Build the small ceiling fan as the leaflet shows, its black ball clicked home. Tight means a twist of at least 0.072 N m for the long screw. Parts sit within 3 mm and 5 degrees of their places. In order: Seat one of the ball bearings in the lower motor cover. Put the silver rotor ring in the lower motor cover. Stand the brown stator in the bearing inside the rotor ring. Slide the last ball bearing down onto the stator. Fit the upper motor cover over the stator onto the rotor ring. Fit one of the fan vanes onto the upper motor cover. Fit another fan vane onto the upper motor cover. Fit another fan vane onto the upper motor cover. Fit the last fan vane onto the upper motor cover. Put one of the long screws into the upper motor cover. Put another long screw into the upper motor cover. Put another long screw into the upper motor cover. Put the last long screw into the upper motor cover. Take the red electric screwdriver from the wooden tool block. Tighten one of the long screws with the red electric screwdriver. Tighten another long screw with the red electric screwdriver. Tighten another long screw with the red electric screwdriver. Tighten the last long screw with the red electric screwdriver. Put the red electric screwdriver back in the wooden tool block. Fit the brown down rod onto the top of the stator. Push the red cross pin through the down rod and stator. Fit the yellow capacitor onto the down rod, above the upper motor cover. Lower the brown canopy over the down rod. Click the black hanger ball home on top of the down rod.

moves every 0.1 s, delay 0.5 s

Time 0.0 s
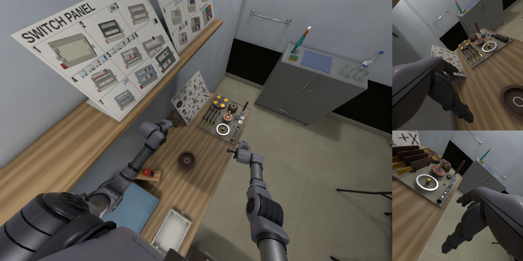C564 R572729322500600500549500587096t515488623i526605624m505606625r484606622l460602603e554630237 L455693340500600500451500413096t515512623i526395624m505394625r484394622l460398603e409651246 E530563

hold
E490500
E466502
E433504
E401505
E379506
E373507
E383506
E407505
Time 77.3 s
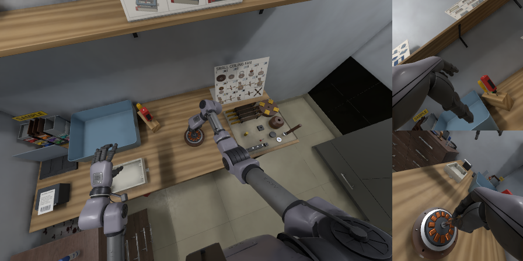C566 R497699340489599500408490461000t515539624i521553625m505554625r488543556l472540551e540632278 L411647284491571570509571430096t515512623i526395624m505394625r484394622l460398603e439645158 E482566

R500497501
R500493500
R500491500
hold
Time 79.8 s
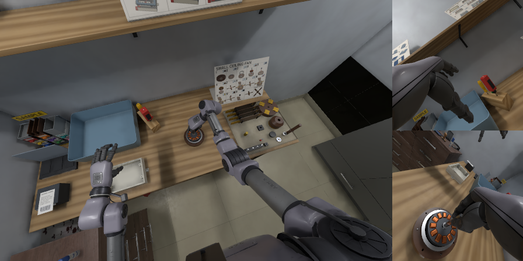C566 R497698339490599502410491458000t515538624i521554625m505554625r488543556l472540551e539633276 L411647284491571570509571430096t515512623i526395624m505394625r484394622l460398603e439645158 E482566

R499494501
R500491501
R500492501
R500495501
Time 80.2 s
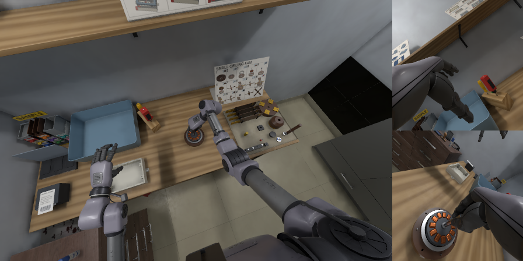C566 R497698339490599502410491458000t515538624i521554625m505554625r488543556l472540551e539633276 L411647284491571570509571430096t515512623i526395624m505394625r484394622l460398603e439645158 E482566

hold
hold
R500497501500500499500
R500498501
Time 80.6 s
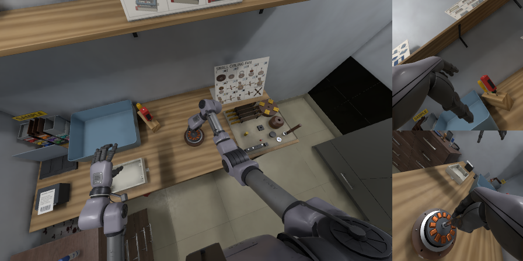C566 R497696339490599502410491458000t515538624i521554625m505554625r488543556l472540551e539634276 L411647284491571570509571430096t515512623i526395624m505394625r484394622l460398603e439645158 E482566

R500499502499500499500
R500499502499501499500
R500499502
R500500501
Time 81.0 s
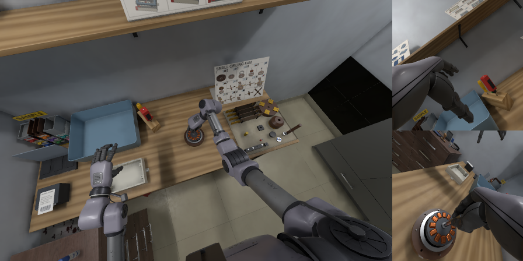C566 R497696339490599502410492458000t515538624i521554625m505554625r488543556l472540551e539634276 L411647284491571570509571430096t515512623i526395624m505394625r484394622l460398603e439645158 E482566

R500501501
R500501501
R500501501
R500502501
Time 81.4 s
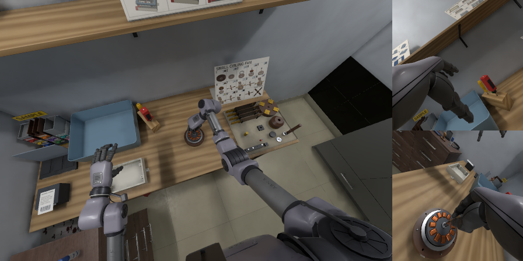C566 R497697339492600501409493458000t515538624i521554625m505554624r488543556l472540551e539633276 L411647284491571570509571430096t515512623i526395624m505394625r484394622l460398603e439645158 E482566

R500502501
R500501502
R500500501
hold
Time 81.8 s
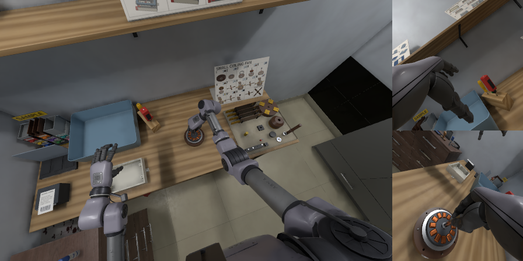C566 R497699339492600501409493458000t515538624i521554625m505554624r488543556l472540551e539633277 L411647284491571570509571430096t515512623i526395624m505394625r484394622l460398603e439645158 E482566

hold
hold
R499499502499500500500
R499500502
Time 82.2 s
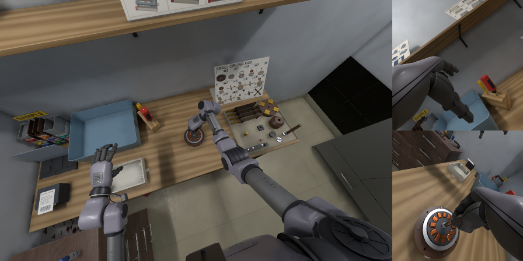C566 R497701339492600501409493459000t515538624i521554625m505554624r488543556l472540551e539632277 L411647284491571570509571430096t515512623i526395624m505394625r484394622l460398603e439645158 E482566

hold
R500497501t502528487m500485491
hold
hold
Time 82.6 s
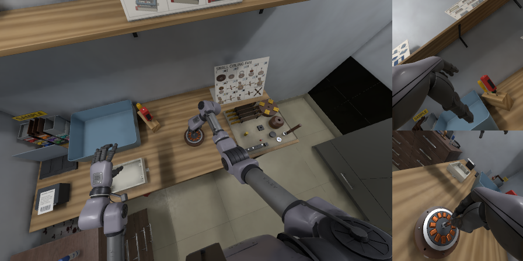C566 R497701339492600501409493459000t516538624i521554625m505554624r488543556l472540551e539632277 L411647284491571570509571430096t515512623i526395624m505394625r484394622l460398603e439645158 E482566

hold
R499500501t501516494i499491496m500491495
Rt500501500i500499500m500499500
R500498501t500499500i500501500m500501500
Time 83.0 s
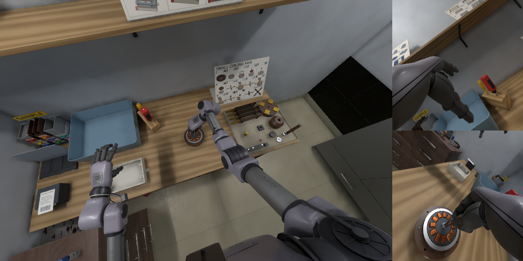C566 R497702339492600500409492459000t515538624i521554625m505554625r488543556l472540551e538631279 L411647284491571570509571430096t515512623i526395624m505394625r484394622l460398603e439645158 E482566

hold
Rt500500499i500500499m500501499
Ri500500499
Rt500497499i500504499m500504499
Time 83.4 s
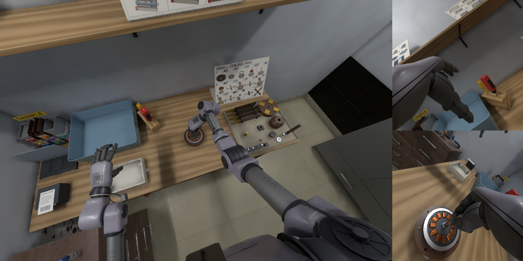C566 R497702339492600500409492459001t515538624i521554625m505554625r488543556l472540551e538631279 L411647284491571570509571430096t515512623i526395624m505394625r484394622l460398603e439645158 E482566

Rt500493500i501509500m500509500r500498504l500498504
Rt500489499i501513499m500512500r500499505l501498505
Rt500491500i501512500m500510501r500500507l501498506
Rt500495500i501505500r500499506l500499504
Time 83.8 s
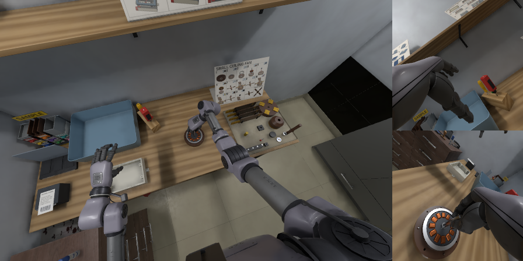C566 R497702339492600500409492459007t515535625i521556626m505556625r488543556l472540551e538631279 L411647284491571570509571430096t515512623i526395624m505394625r484394622l460398603e439645158 E482566

Rr500499505l500500503
Rl500500502
hold
hold
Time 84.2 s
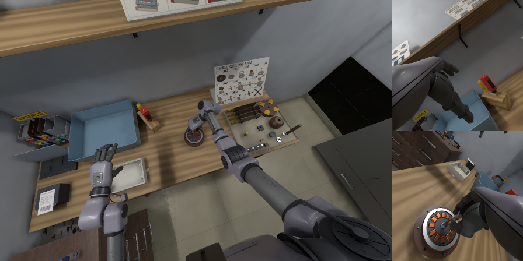C566 R497702339492600500409492459024t515527624i522567625m505566625r488541560l473538555e538631279 L411647284491571570509571430096t515512623i526395624m505394625r484394622l460398603e439645158 E482566

hold
Rr500499501
R500500499
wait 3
R500488501t500498500i500502500m500502500
R501476500t500495500i501505500m500506500
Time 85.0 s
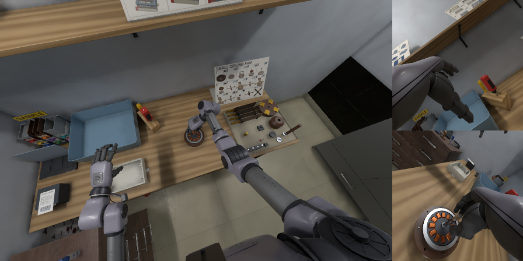C566 R497702339492600500409492459031t515524624i523570625m505570625r489540566l473538559e538631279 L411647284491571570509571430096t515512623i526395624m505394625r484394622l460398603e439645158 E482566

R506469499499502500500t500494500i501506500m500506500
R514470496499505499500t500495500
R528482496500510499500m500502500
R540495495499515500500
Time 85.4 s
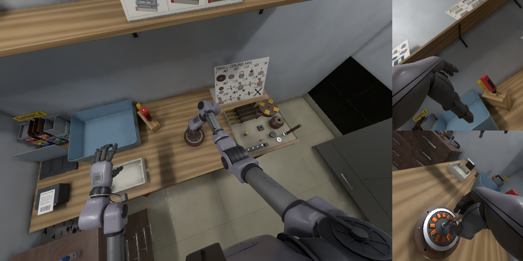C566 R497702339492600500409492459031t515524624i523570625m505570625r489540566l473538559e538631278 L411647284491571570509571430096t515512623i526395624m505394625r484394622l460398603e439645158 E482566

R547503495499518500500
R547504496499518500500
R546505496499518500500
R545504497499518500500
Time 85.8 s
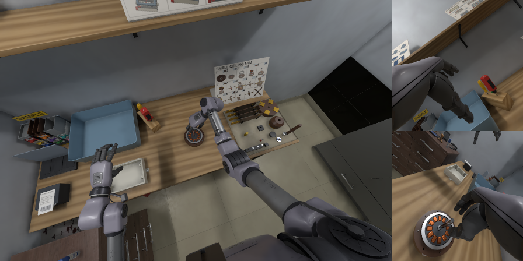C566 R499690339492600500408493462042t515519624i523575625m505576625r489540566l473538559e541636274 L411647284491571570509571430096t515512623i526395624m505394625r484394622l460398603e439645158 E482566

R544504497500518500500
R545504497500518500500
R546505496499518500500
R544504496500518500500
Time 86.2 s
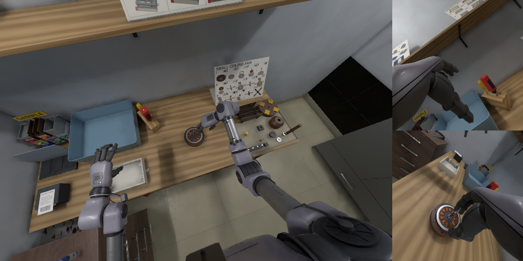C566 R518689337493600502401493485044t515517624i523576625m505576625r489540566l473538559e557644264 L411647284491571570509571430096t515512623i526395624m505394625r484394622l460398603e439645157 E482566

R544504497500518500500
R545505496500518500500
R545504497500518499500
R544504497500518499500
